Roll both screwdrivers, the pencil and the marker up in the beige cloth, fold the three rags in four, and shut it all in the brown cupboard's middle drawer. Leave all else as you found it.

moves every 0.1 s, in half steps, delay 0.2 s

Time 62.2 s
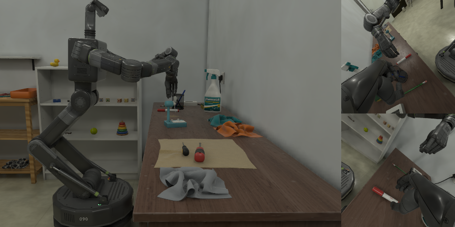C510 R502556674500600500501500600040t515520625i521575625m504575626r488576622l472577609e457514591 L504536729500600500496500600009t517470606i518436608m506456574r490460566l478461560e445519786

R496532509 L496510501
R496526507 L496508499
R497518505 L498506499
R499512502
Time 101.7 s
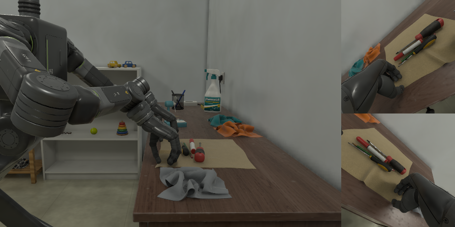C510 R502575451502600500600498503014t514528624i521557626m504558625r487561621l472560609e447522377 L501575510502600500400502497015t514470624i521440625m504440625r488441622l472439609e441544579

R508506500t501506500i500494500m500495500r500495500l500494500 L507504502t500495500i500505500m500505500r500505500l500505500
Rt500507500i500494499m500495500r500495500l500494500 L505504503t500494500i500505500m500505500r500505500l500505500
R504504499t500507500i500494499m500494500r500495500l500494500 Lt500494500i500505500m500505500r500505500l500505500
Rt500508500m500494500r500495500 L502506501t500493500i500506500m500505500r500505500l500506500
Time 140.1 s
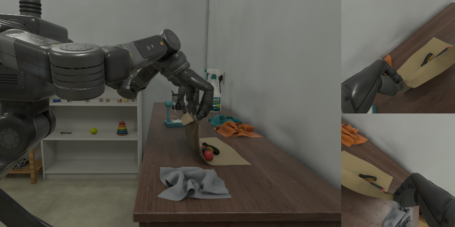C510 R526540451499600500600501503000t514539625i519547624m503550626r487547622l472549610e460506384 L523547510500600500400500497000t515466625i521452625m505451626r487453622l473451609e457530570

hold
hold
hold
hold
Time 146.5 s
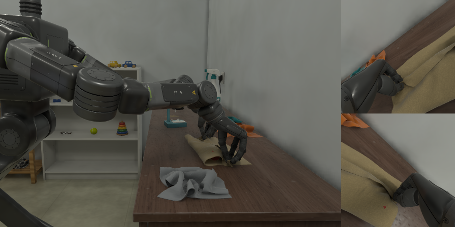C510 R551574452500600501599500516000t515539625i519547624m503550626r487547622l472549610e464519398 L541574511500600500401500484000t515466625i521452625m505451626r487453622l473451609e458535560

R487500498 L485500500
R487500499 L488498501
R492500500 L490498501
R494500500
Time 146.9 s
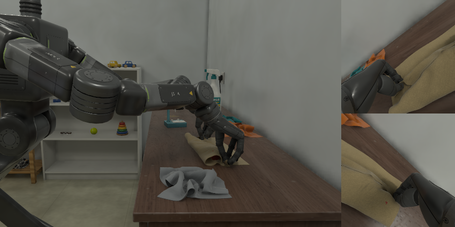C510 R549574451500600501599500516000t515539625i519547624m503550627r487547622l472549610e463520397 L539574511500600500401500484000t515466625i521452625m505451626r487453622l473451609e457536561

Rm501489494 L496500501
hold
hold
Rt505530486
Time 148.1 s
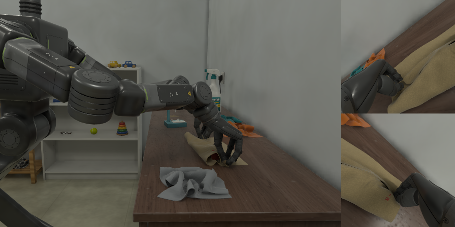C510 R548574451500600501599500516000t514541624i519551625m503552626r487554622l472554610e463520396 L538574511500600500401500484001t515463624i522448625m504447625r487446623l472446610e456536561

R498496501i501506500m501505499l501505500 Lt500505501i500493500m500494501r500497498l501494500
Re504492499 Lm500497501
hold
Li500501500
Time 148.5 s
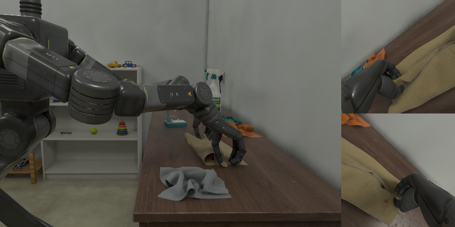C510 R548574451500600500599500516022t515529624i521566626m504565625r487565622l472567610e463520396 L538574511500600500401500484023t515472624i521433625m504434625r487435622l473433610e456536561

hold
hold
Lm500501500
hold
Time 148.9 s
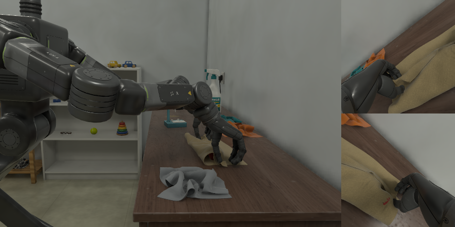C510 R548574451500600501599500516023t515528624i521565626m504566625r487565622l473567610e463519396 L538574511500600500401500484023t515472624i521434626m504434625r487434621l473432610e456536561

R498494501 L498494501
R498490501 L498490501
R500480500 L499480502
R500472500498500501500 L499474502498500501500
R500464500 L499466504e509482508
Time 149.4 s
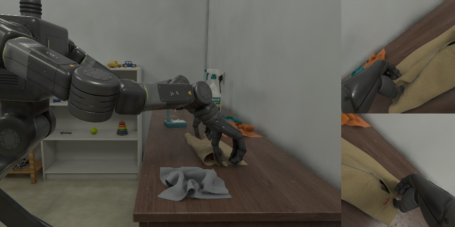C510 R548573451500600500599500516023t515528624i521565626m504566625r487565622l473567610e463518395 L538573511500600500401500484023t515472624i521434626m504435625r487434621l473432610e457536561

R496460501 L497460505
R490460501500502494500 L493458504500502494500
R482464501502502485500 L485464504502504487500
R475466501503502480500 L479466506503504480500
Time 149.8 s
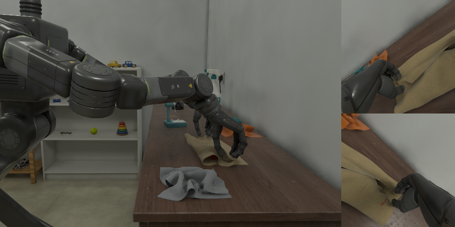C510 R548567451500600500599500515023t515528624i521565626m504566625r487565622l473567610e464516394 L538567512500600500401500484023t515472624i521434626m504435625r487434621l473432610e458533563

R469466501503502480500 L475466507503504480500
R469468501503504480500 L474470505503504480500
R473472501501504483500 L477474507501502483500
R480480502501502487500 L483482505501502487500
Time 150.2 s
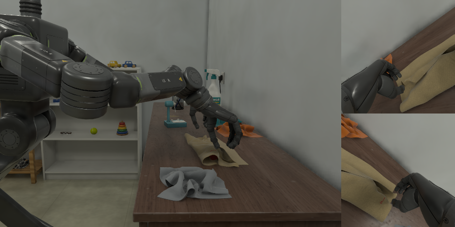C510 R543560451514599501598486513023t515528624i521565626m504566625r487565622l473567610e459516388 L535560513514599501402514488023t515472624i521434626m504435625r487434621l473432610e455535569

R486486502502500491500 L488486503502502491500
R492492502501500496500
L496496501
hold
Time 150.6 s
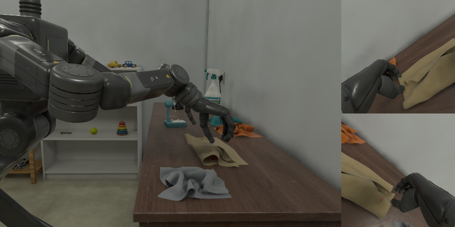C510 R541557451521598502597479512023t515528624i521565626m504566625r487565622l473567610e457517385 L533557513521598502403521489023t515472624i521434626m504435625r487434621l473432610e453536572

hold
Lt502499500i500498500m500499500
Lt522492499i501486501m500489503r500497501
Lt543471488i503451493m499466505r499481503l497493500
Lt548453472i504438482m500435493r497451497l493479498
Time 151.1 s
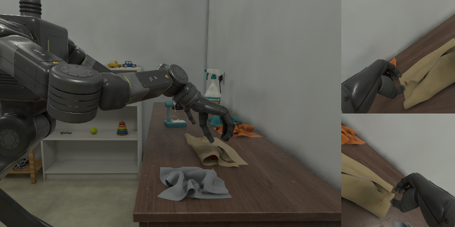C510 R541557451521598502597479512023t515528624i521565626m504566625r487565622l473567610e457517385 L532557513520598502403521489026t528468625i522425626m504428628r487432622l473432610e453536572

Lt528443459i504445475m500429476r496438485l490460488
Lt500449459i503468478m501452476r497447477l489455478
Lt487467473l494471482
Lt488485488i501493493m500492493l499487489
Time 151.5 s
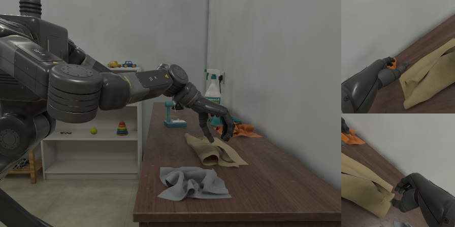C510 R541557451521598502597479512023t515528624i521565626m504566625r487565622l473567610e457517385 L533557513520598502403520489037t569411585i526363604m504356611r483370611l462393600e453536572

Lt493495498m500495495r500493493l501496496
Rt502501500i500502500 Lt497499501m500496496l500496495
Rt522508499i501518501m500510503r500504500
Rt543529488i503547494m500529505r499521503l497507500
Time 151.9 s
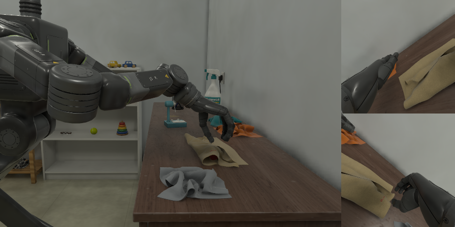C510 R541557451521598502597479512023t515528624i521566626m504566625r487565622l473567610e457517385 L533557513520598502403521489029t556396574i527356597m504348603r483356599l461379588e453536572

Rt548547472i504561483m500560496r497550497l492527496
Rt528557459i504555473m500569480r496561485l489543486
Rt501551459i503529481m500555473r497552477l490541480 Lt501500500
Rt488532475i501512489l495525484
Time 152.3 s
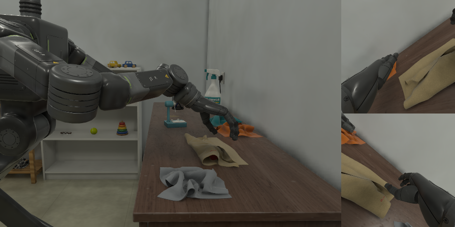C510 R541557451521598502597479512039t569571600i525628612m504624624r484612620l465593606e457517385 L533557513520598502403520489030t555396575i527356597m504347602r483355598l460377585e453536572

Rt490514489i501507493m500511489l499511491 Lt501500500
Rt492504499r499507493l500507493 Lt499500500
R496500501t496502500 L496498499
R492502502501498498500 L491502496499502498500t499500500
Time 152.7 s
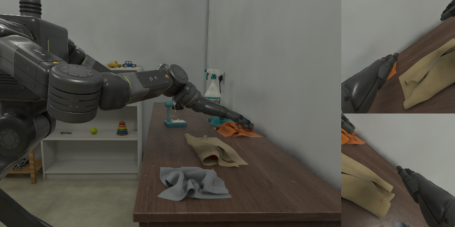C510 R541557451521598502597479512030t558603574i527643598m504652602r483642601l460620589e457517385 L533557513520598502403520489030t556396575i527356597m504347602r483355598l460377585e453536572

R482508503503494495500 L481508493496506495500
R471516506502488491500 L469518486495510489500
R459524510503484489500 L459526479494514485500
R450530514504480484500 L449534473495516483500
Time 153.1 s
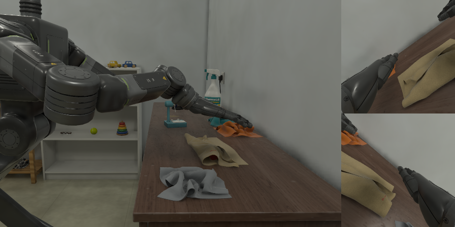C510 R537559452524597504595475517029t556604574i527643597m504653602r482645598l460623585e455519383 L529560511525597499403525493030t555396574i527356597m504347602r483355597l460377585e450538573

R446532514505478482500e457520467 L444538470493518481500e454532528
R444536514505476482500 L441542467493520481500
R446536515506478484500 L443542468493520481500
R451544518506480486500 L449546469493516483500
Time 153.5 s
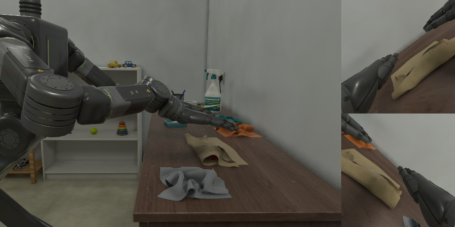C510 R529565454533594510590465528029t556604574i527643597m504653602r482645598l460623585e447523377 L520566506535593493406535502030t555396574i527356597m504347602r483355597l460377585e442544578

R462546519505484488500 L460548470494512487500
R473548520 L474550474
R485542519 L486546479499504498500
R492532517 L492534486
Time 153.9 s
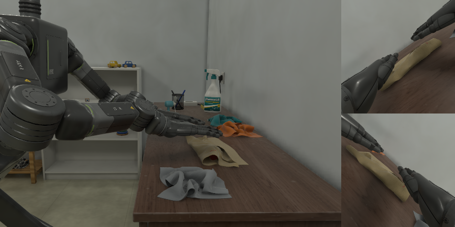C510 R521574458539591517583458536029t556604574i527643597m504653602r482645598l460623585e440529375 L513575500542590486410543508030t555396574i527356597m504347602r483355597l460377585e433551579

R497518511 L495520491
R497508505
hold
hold
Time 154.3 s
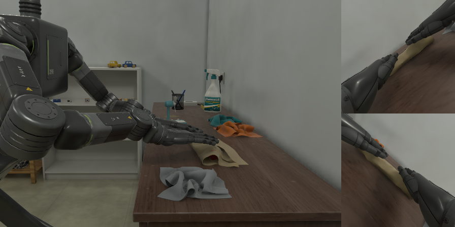C510 R520579460539591517583458536029t556604574i527643597m504653602r482645598l460623585e439533377 L512580497542590486410543509030t555396574i527356597m504347602r483355597l460377585e432553577

hold
hold
hold
L501496502
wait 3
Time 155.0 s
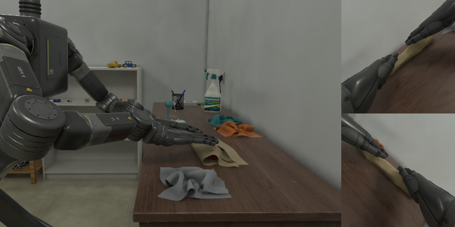C510 R520579460539591517583458536029t556604574i527643597m504653602r482645598l460623585e439533377 L512580497542590486410543509030t555396574i527356597m504347602r483355597l460377585e432553577

hold
R498500501 L498500501
L498502501
L498504501
R498500501 L498504501
L498504501
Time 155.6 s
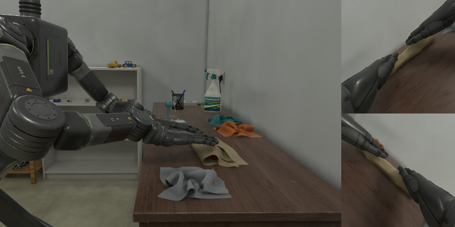C510 R520579460539591517583458536029t556604574i527643597m504653602r482645598l460623585e439533377 L512581497542590486410543509030t555396574i527356597m504347602r483355597l460377585e432553577

L498504499
R499500502 L498504499
L498504501
L498504501
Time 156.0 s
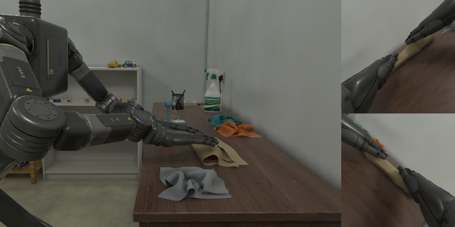C510 R520579460539591517583458536029t556604574i527643597m504653602r482645598l460623585e439533377 L512582497542590486410543509030t555396574i527356597m504347602r483355597l460377585e431553576

R498500501 L498504501
L498504501
R498500501
R500500500 L498502501
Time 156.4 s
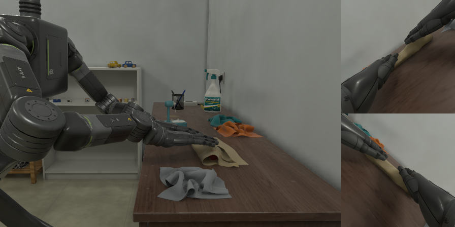C510 R520580460539591517583458536029t556604574i527643597m504653602r482645598l460623585e439533377 L512583497542590486410543509030t555396574i527356597m504347602r483355597l460377585e431554576

L498502501
R498500501 L498504501
R498500501 L500504500
R498500501
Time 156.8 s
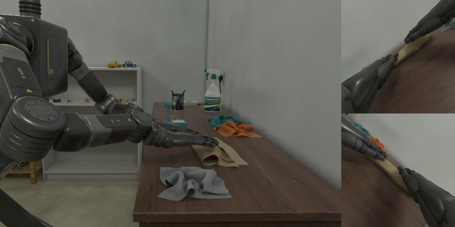C510 R520580460539591517583458536029t556604574i527643597m504653602r482645598l460623585e439534377 L512584497542590486410543509030t555396574i527356597m504347602r483355597l460377585e431554576

L498502501
hold
hold
hold
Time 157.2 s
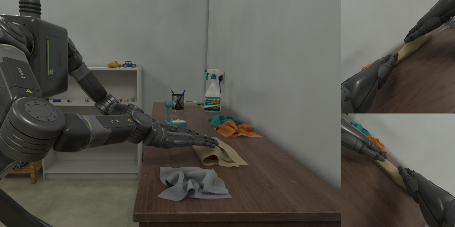C510 R520580460539591517583458536029t556604574i527643597m504653602r482645598l460623585e439534377 L512585497542590486410543509030t555396574i527356597m504347602r483355597l460377585e430554576

R498500501
R501500502 L501500502
R502500501 L504502501
R507500502 L507504502
R511500503 L511504501
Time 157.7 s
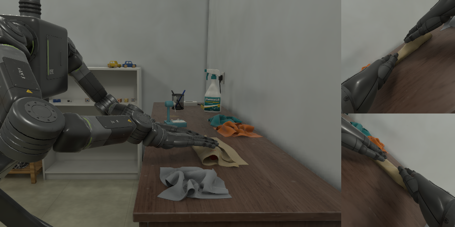C510 R521581460539591517583458536029t556604574i527643597m504653602r482645598l460623585e439534378 L512585497542590486410543509030t555396574i527356597m504347602r483355597l460377585e430554576

R513500502 L513504502
R514500504 L515502502
R514500504 L514504504
R514500504 L513504502
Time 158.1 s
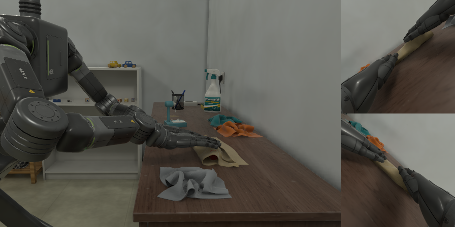C510 R523581460539591517583458536029t556604574i527643597m504653602r482645598l460623585e440534379 L515586497542590486410543509030t555396574i527356597m504347602r483355597l460377585e431554575

R515500502 L513504502
R515500502 L515502502
R516500504 L516502504
R514500504 L516504504
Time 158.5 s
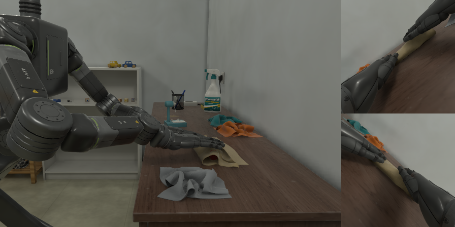C510 R527582461539591517583458536029t556604574i527643597m504653602r482645598l460623585e442534381 L518587498542590486410543509030t555396574i527356597m504347602r483355597l460377585e432554574

R514500504 L514504504
R513500502 L513502502
R515500502 L513502502
R515500502 L515502502
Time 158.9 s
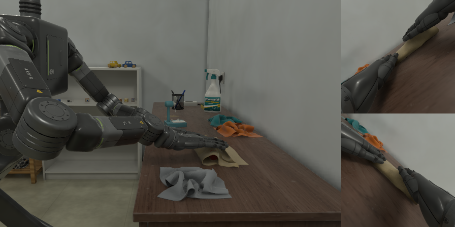C510 R529582462539591517583458536029t556604574i527643597m504653602r482645598l460623585e444534382 L521588498542590486410543509030t555396574i527356597m504347602r483355597l460377585e434554573

R514500504 L514504504
R514500504 L514504504
R514500504 L514504504
R515500502 L516504504
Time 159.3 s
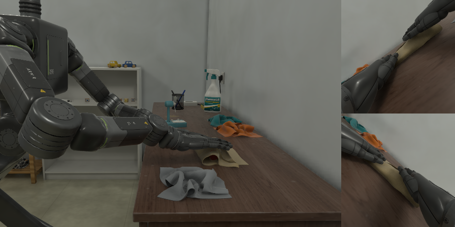C510 R533583462539591517583458536029t556604574i527643597m504653602r482645598l460623585e446534384 L524589499542590486410543509030t555396574i527356597m504347602r483355597l460377585e435553572

R513500502 L515504502
R513500502 L513504502t500500501
R512500505 L511504503
R511500503 L509504504
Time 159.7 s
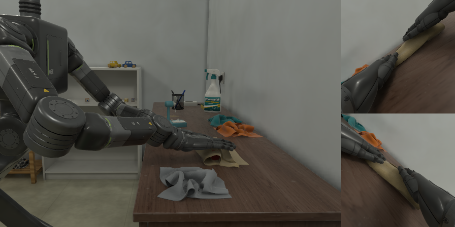C510 R535583463539591517583458536029t556604574i527643597m504653602r482645598l460623585e447534386 L527590499542589486411544509029t556396573i527356597m504347602r483355597l460377585e436553571

R507500502 L507504504t499501502
R504500501 Lt500501502
L501504502t498501503
hold
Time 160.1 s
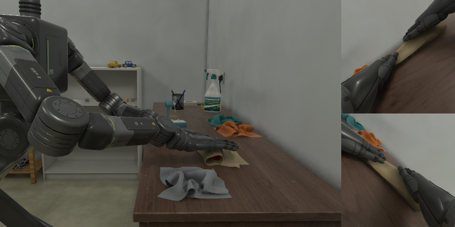C510 R537584463539591517583458536029t556604574i527643597m504653602r482645598l460623585e448534387 L529589499542589485411544509029t557396573i527356597m504347602r483355597l460377585e437552571

hold
Lt498501503
hold
hold
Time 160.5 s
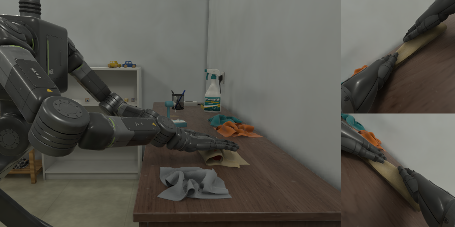C510 R537584463539591517583458536029t556604574i527643597m504653602r482645598l460623585e448534387 L529589499542589485411544509029t556396574i527356597m504347602r483355597l460377585e437552571

hold
hold
hold
hold
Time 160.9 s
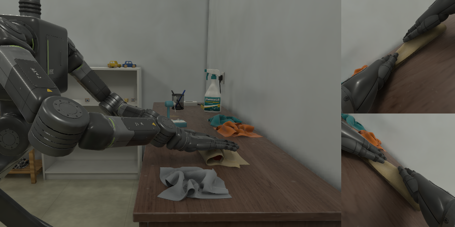C510 R537584463539591517583458536029t556604574i527643597m504653602r482645598l460623585e448534387 L529589499542589485411544509030t556396574i527356597m504347602r483355597l460377585e437552571

hold
hold
hold
hold
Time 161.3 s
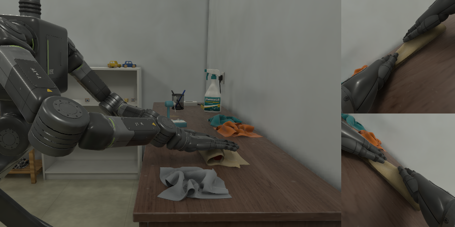C510 R537584463539591517583458536029t556604574i527643597m504653602r482645598l460623585e448534387 L529589499542589485411544509030t556396574i527356597m504347602r483355597l460377585e437552571

hold
R498500501
R498502501499500498500 L497506503502498499500
R500504500 L499508504503498497500
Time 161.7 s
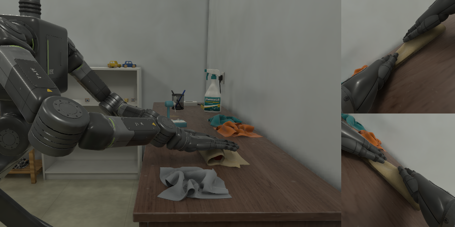C510 R537584463539591517583458536029t556604574i527643597m504653602r482645598l460623585e448534387 L529589499542589485411544509030t556396574i527356597m504347602r483355597l460377585e437552571

R501504502501500496500 L499508504505496496500t498501503
R501504502 L499506504507496496500
R501504502501500496500 L499506504507496496500
R501502502 L499508504
